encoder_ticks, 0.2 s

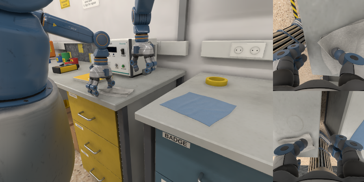R joints 44 43 27 91 132 -52 -38, 477 -399 995, 0 0 -100, -71 -70 0, 50, tips 0 -37 116, 15 35 118, -15 35 118. L joints -17 96 46 54 108 -76 23, 457 -205 908, -8 7 -99, 70 -71 -10, 59, tips 0 42 116, 16 -40 117, -15 -40 118. Torso joints 299. Camera -198 -318 1135, 93 -7 -35, -9 -100 -4
2546,2535,2350,3081,3545,1461,1621,50,0,-37,116,15,35,118,-15,35,118,1855,3139,2576,2663,3274,1184,2312,59,0,42,116,16,-40,117,-15,-40,118,299

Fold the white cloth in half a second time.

2571,2563,2393,3054,3552,1430,1473,44,0,-33,116,15,31,118,-15,30,118,1854,3141,2576,2658,3275,1183,2310,60,0,42,116,16,-40,117,-15,-40,117,299
